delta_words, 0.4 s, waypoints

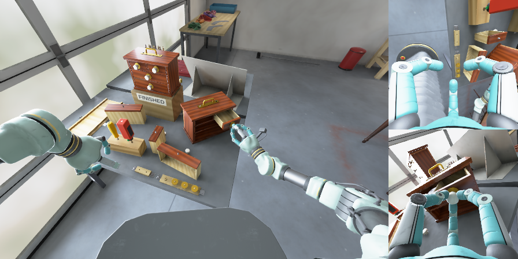R 206 570 542, -45 -5 89, 45 85 27, 16, tips 0 -17 144, 14 8 144, -14 8 144. L -291 461 280, 12 95 29, -13 -28 95, 43, tips 0 30 133, 25 -15 132, -26 -15 133. Base. Head -4 47. Camera 1511, 0 73 68, 100 0 0

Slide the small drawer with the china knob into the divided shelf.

R left 24 away 48 tipaway 0 open 5t500528482i467479469m533479470 L away 1 tipaway 0 close 1t500500500i500500501m500500500 B500500500 E500500
